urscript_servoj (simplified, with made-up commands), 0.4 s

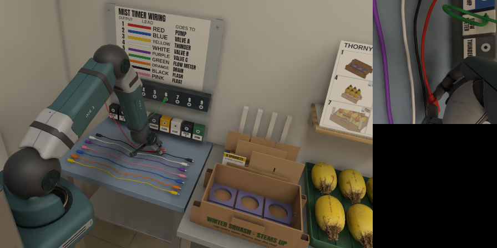R joints -6 53 108 -31 -51, 657 42 9, 40 -43 -81, 72 69 -1, 2, tips 17 34 107, 18 58 108, 7 43 65. Torso joints 705. Camera -190 -500 779, 76 39 -52, 50 -86 9
servoj([-0.0981, 0.9259, 1.8921, -0.5391, -0.8903])
rq_move(250)
set_thumb([0.017, 0.034, 0.107])
set_index([0.018, 0.058, 0.108])
set_middle([0.007, 0.043, 0.065])
set_torso([0.705])

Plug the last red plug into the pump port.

servoj([-0.0927, 0.6803, 2.1374, -0.4980, -0.9900])
rq_move(255)
set_thumb([0.019, 0.046, 0.100])
set_index([0.021, 0.046, 0.101])
set_middle([0.007, 0.044, 0.063])
